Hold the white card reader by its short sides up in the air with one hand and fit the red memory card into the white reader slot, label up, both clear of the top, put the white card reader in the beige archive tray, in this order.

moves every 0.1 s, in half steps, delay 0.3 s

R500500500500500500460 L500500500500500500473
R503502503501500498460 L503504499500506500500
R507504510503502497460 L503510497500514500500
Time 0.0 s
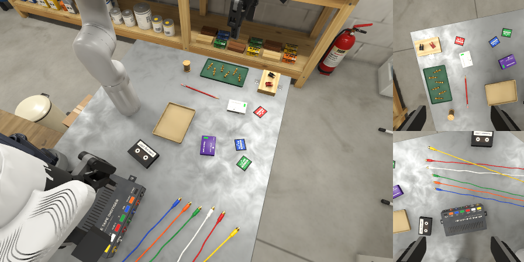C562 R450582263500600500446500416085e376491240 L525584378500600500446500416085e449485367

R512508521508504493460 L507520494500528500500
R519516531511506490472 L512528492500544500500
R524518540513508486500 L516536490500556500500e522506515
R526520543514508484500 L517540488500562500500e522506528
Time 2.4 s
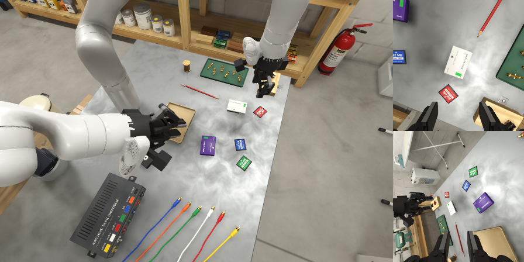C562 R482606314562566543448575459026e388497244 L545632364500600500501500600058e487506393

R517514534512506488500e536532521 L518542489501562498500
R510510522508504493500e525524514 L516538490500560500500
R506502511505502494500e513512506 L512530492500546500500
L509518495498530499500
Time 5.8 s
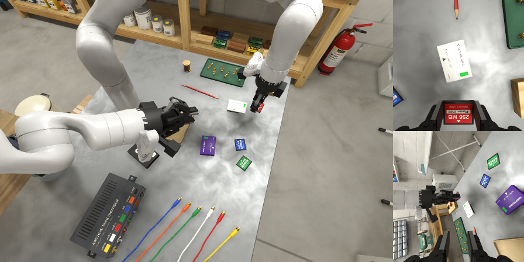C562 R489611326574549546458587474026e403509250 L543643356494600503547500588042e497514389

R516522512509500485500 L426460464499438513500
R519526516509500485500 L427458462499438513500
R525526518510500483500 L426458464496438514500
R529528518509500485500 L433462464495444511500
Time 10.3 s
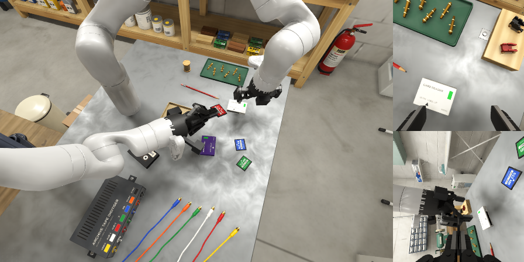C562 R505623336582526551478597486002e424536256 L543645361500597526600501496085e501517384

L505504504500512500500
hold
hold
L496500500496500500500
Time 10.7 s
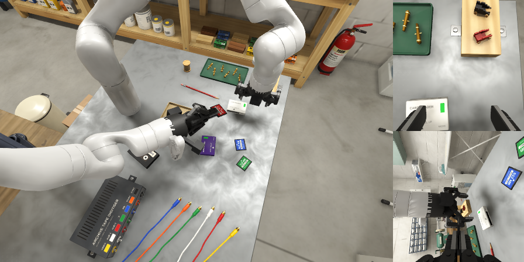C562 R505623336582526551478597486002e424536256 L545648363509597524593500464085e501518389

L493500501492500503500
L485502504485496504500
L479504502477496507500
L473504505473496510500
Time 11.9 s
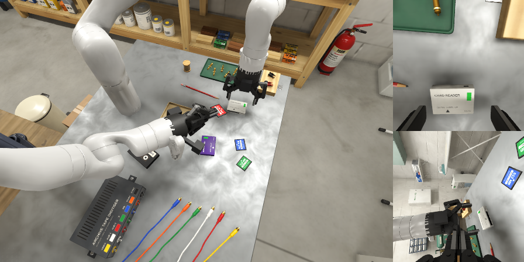C562 R505623336582526551478597486002e424536256 L533649364495598482596500471085e491524420

L498526504
L501512498
hold
hold
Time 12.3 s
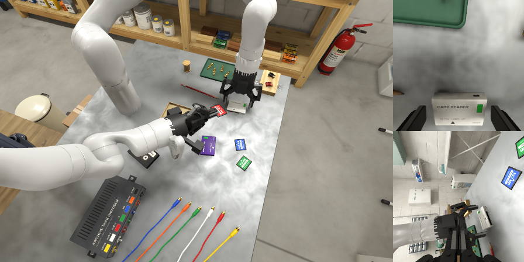C562 R505623336582526551478596486002e424536256 L531656364493597475596500472085e491532429

hold
L500500500500500500460
L500500500500500500460
L500500500500500500460
L500500500500500500460
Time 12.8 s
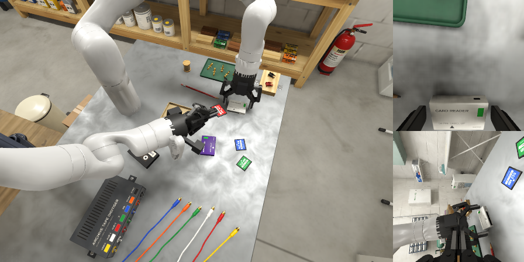C562 R505623336582526551478597486002e424536256 L531657364493597475596500472085e492533428

L500500500500500500490
L500500500500500500490
L500494500500502500490
L500484500499504502500
L501466498497510501500
L500448491492520503500
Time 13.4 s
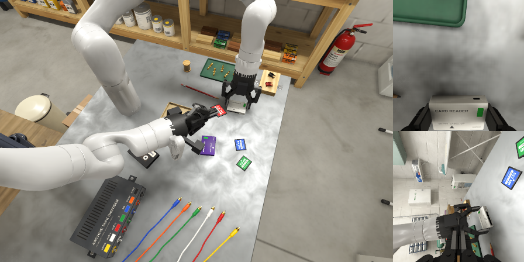C562 R505623336582526551478597486002e424536256 L531657364493597475596500472069e492533429

L498438477489532506500e500516515
L497442463487544509500
L496446456484552510500
L493448448483556514500
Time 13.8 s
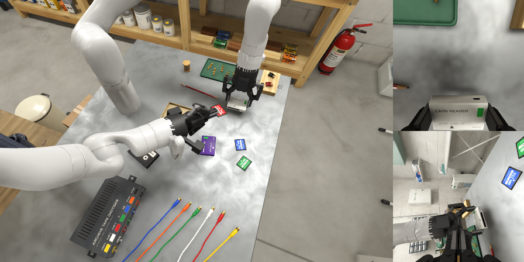C562 R505623336582526551478597486002e424536256 L531649363490596473593499464069e489532430

L489450447485556517500
L478458448491546515500
L466468454493532510500
L467482467496518505500
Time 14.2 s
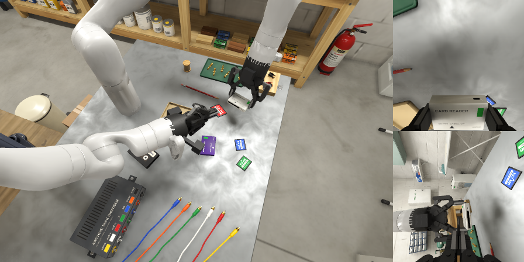C562 R505624336582526551478596486002e424536256 L530636355473591469574499432069e496539429

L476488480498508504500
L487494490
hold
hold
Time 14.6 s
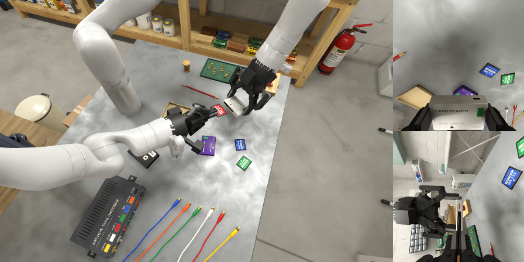C562 R505623336582526551478597486002e424536256 L524629345459587473554500416069e503541421

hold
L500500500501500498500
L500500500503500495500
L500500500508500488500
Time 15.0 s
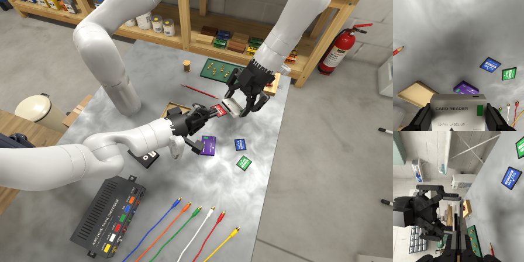C562 R505623336582526551478597486002e424536256 L522628344457586473553500415069e503541420

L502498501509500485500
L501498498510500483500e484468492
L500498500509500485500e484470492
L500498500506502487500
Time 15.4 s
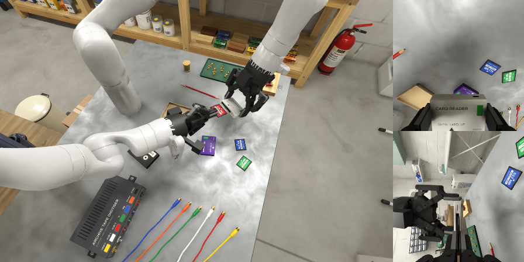C562 R505623336582526551478597486002e424536256 L522629344463590477553500415069e502538420

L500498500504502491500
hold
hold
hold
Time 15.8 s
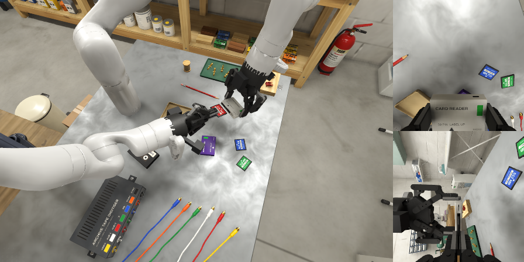C562 R505623336582526551478597486002e424536256 L522628344472594482552499415069e499531418

R502500501
R505502503
R506504505500502500500
R506506505
R508504506
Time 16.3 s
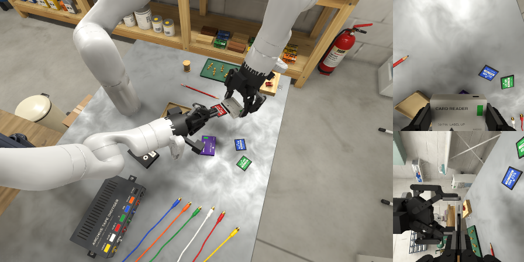C562 R505623336582526551478597486002e424536256 L522628344473595483552499415069e498530418

R510502502
R508502506
R506504505
R505502503 L500500500
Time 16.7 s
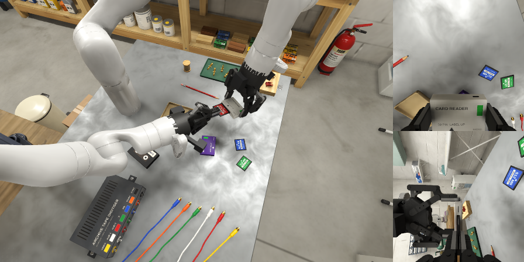C562 R507624337582526551478597486002e424537257 L522628344473595483552499415069e498530418

hold
R502500501
hold
hold
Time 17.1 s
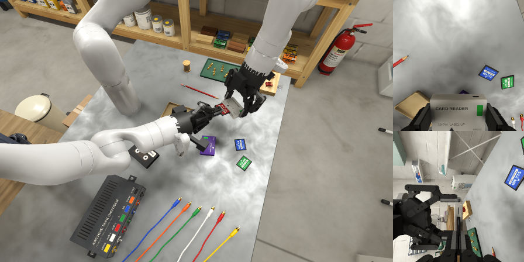C562 R509625338582526551478597486002e425538258 L522628344473595483552499415069e498530418

R506502505
R514504509
R519506511
R521508512
R521508512
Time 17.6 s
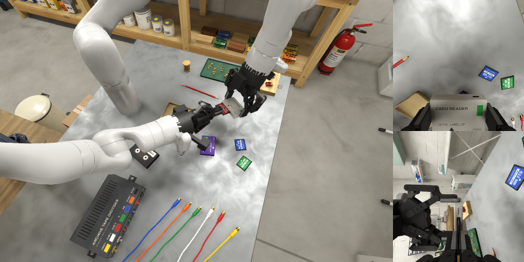C562 R510625339582526551478597486002e425539258 L523628344473595483552499415069e498530418

R521508512 L492498494499500502500
R515506509
hold
R502500501
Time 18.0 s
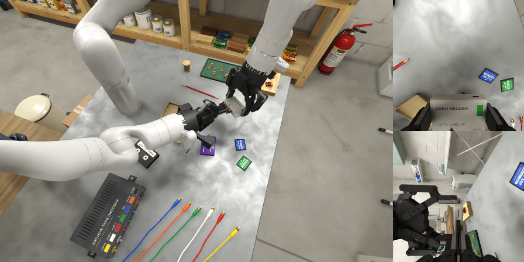C562 R513626341582526551478597486002e425541259 L524629345474595483553499415069e498530418

R497498497
R494498495
R492498494
R494498495
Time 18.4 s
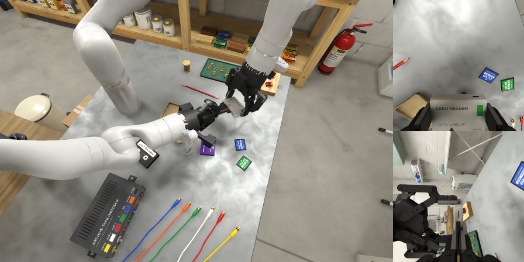C562 R513626341582526551478597486002e426542260 L523629345474595483553500415069e498530418

hold
hold
R498500499500500500512
hold
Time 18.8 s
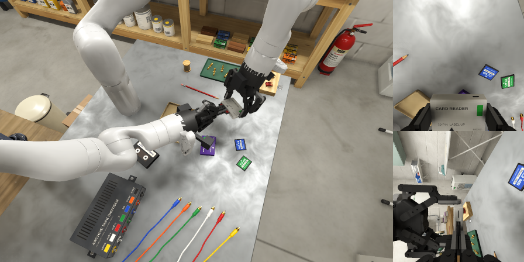C562 R512626340582526550478597486002e425541259 L522628344473595483553500415069e498530417

hold
hold
R500498500 L502500501
R491496496e502496492 L508502506
R481494489500500500540 L513506510500502500500
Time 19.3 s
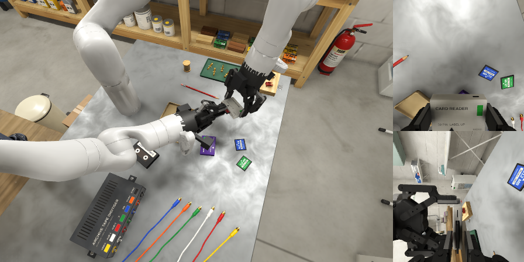C562 R512626340582526550478597486018e425540259 L522628344473595483552500415069e498530417

R465490475500500500540 L504512515501510498500
R451484462500500500540 L486516516504522495500
R444480450500500500536 L452518509505538489500
R439480441e487462461 L420516501505550485500
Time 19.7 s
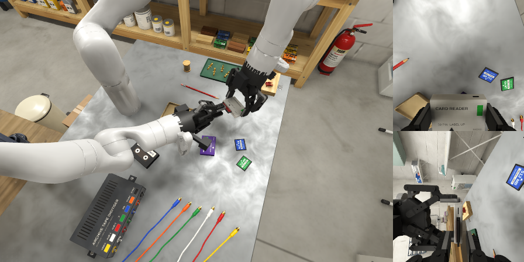C562 R509625338582526550478597486030e425539258 L524629345473595483552499414069e499531418

R435480435e487464457 L406516498506556483500
R436480433e485466460 L404518498503556484500
R436480433e485468462 L407520497500554485500
R438480434 L409524497500552487500
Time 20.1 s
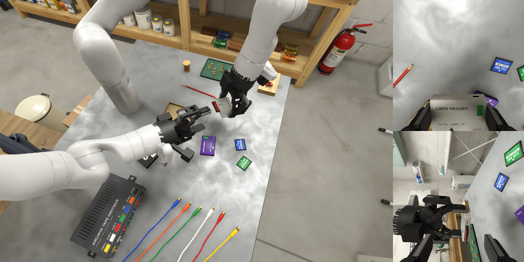C562 R497621328582527550477596486081e422531252 L514633347477597493527499404069e497529417

R444482439 L417530499498544490500e502492486
R452486447 L428538500497534492500e513502482
R465490462 L440544496496526494500
R480494477 L451546497498518495500
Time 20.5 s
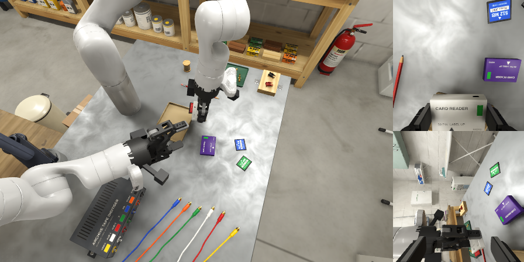C562 R482617313582527551477596486085e417523243 L493638346488599502485500401069e494522414

R492498490 L465536499499510497500
R498500495 L478522501498506499500
L489508499
hold
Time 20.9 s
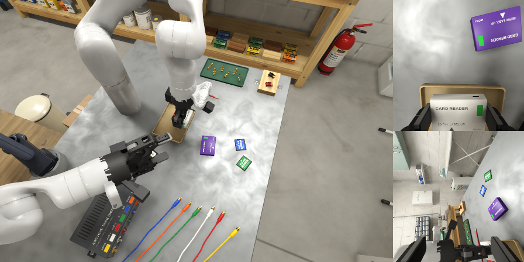C562 R474614305582526551478596486085e415519238 L480648346494600503464500407069e499523407

hold
L503500499
L503502499
L500510500501500503500
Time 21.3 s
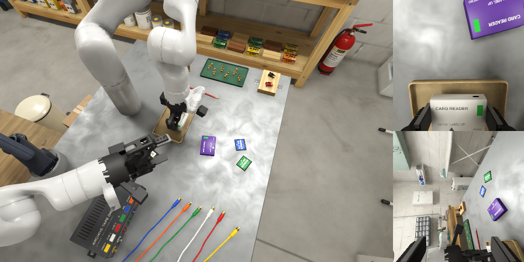C562 R474614304582526550478596486085e415519238 L476651346494600502462500408069e501524405

L497518501
L497522503501498503500
L496520500
L498510499499500502500
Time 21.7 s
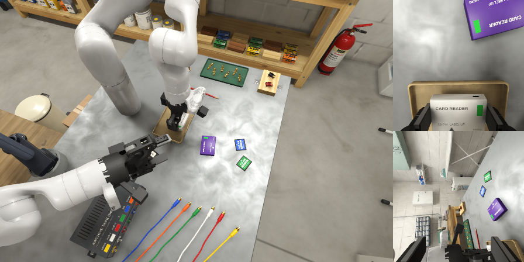C562 R474614304582526550478596486085e415519238 L477652346494600502462500408069e502526405

hold
hold
L500502500
hold
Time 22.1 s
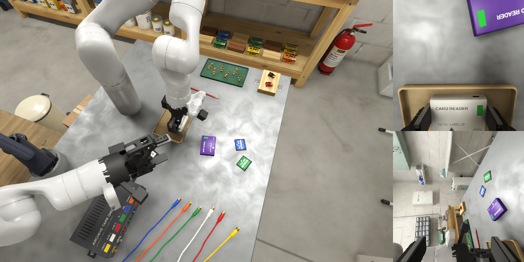C562 R474614304582526550478596486085e415519238 L476655346492600503462500407069e505529403

L500500500
hold
hold
hold
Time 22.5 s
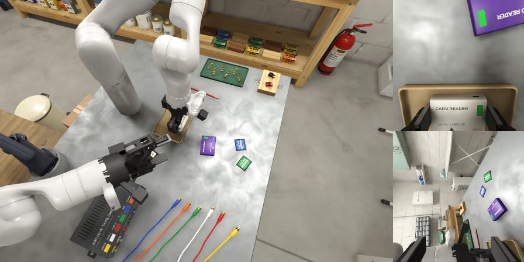C562 R474614304582526550478596486085e415519238 L476655346492600503462499407069e505529403

L500500500500500500516
hold
hold
hold
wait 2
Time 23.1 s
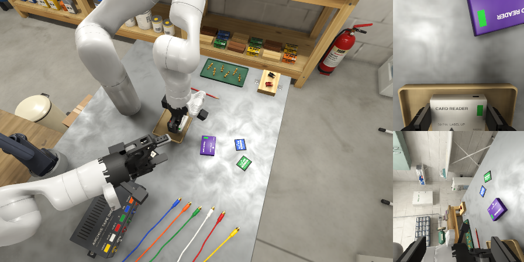C562 R474614304582526550478596486085e415519238 L476655346492600502462499407070e505529404

hold
L500494500
L500484500
L502466501
L500448500
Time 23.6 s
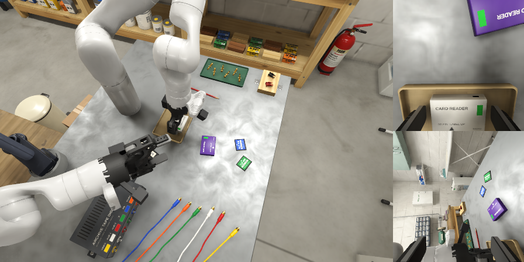C562 R474614304582526550478596486085e415519238 L476655346492600502462499407085e505529404

L500434500
L502424501
L500428500e447468533
L500436500
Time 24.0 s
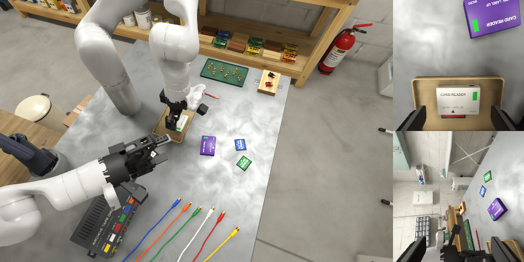C562 R474614304582526551478596486085e415519238 L476646346492600502462499407085e499523406

L500454500
L501472498
L500486500
hold
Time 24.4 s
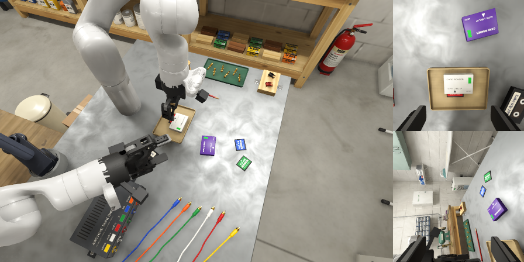C562 R474614304582526551478597486085e415519238 L476631346493600502462499407085e486514413

hold
hold
hold
hold
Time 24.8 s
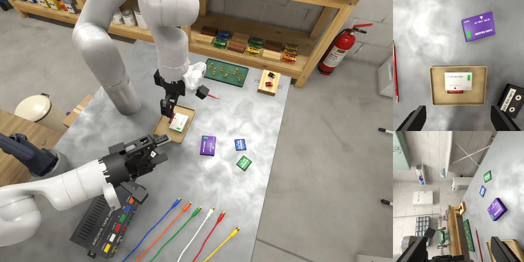C562 R474614304582526551478596486085e415519238 L476628346492600502463499407085e483513415

hold
hold
hold
hold
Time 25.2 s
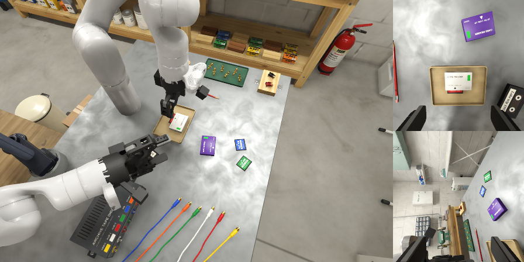C562 R474614304582526551478596486085e415519238 L476628346492600502462499407085e483513415

hold
hold
hold
hold
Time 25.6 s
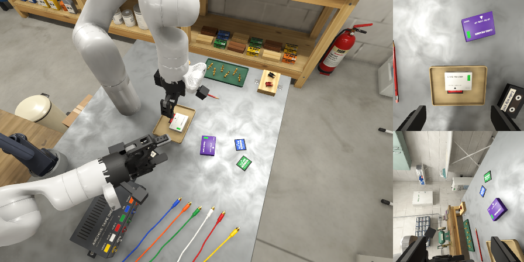C562 R474614304582526550478596486085e415519238 L476628346492600502462499407085e483513415

done
